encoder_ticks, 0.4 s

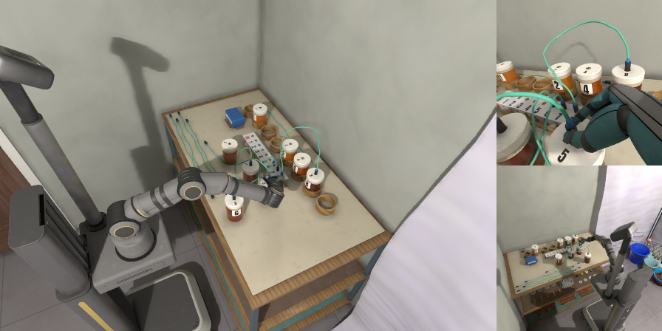R joints 8 59 -9 63 78 59 -41, 652 48 157, -12 79 -60, 99 9 -8, 3, tips 12 28 105, 15 49 105, 5 38 53. Torso joints 566. Base. Camera 178 -707 1187, 30 61 -73, 90 -43 0
2138,2723,1945,2761,2934,2724,1586,3,12,28,105,15,49,105,5,38,53,566,0,0,2048

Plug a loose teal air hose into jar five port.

2139,2731,1947,2758,2935,2722,1582,0,14,48,98,17,30,97,5,38,53,566,0,0,2048
